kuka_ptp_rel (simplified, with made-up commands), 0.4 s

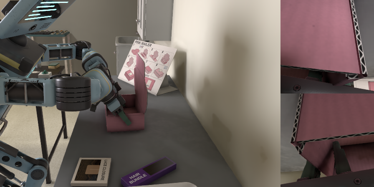R joints 131 31 -105 113 54 -78 88, 573 -121 45, 57 -7 -82, -1 100 -9, 22. L joints 124 30 -100 110 52 -80 85, 579 115 27, 56 6 -83, 1 100 8, 14. Torso joints 284. Base. Camera 437 -1088 538, 18 92 -35, 98 -18 2

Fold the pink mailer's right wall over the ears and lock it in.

R: PTP_REL {A1 0.06, A2 -0.03, A3 -0.09, A4 0.36, A5 -0.39, A6 -0.32, A7 0.31}
R: GRIP(11.6)
L: PTP_REL {A1 0.01, A2 0.02, A3 0.00, A4 0.05, A5 -0.01, A6 -0.02, A7 0.02}
L: GRIP(12.2)
